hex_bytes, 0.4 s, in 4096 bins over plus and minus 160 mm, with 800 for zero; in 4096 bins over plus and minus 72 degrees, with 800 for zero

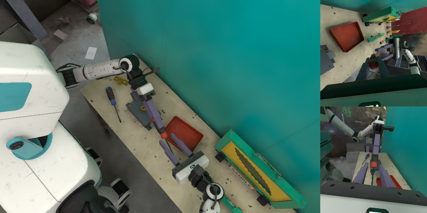R 66 871 256, -54 30 79, 83 7 55, 42. L 29 858 318, 44 53 -73, 33 -85 -42, 28. Base. Camera 1049, 4 91 42, 100 -4 0

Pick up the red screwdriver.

8AF6B97FF84B70E8DBAB783E7F37A086F7A98A2FFC800800800
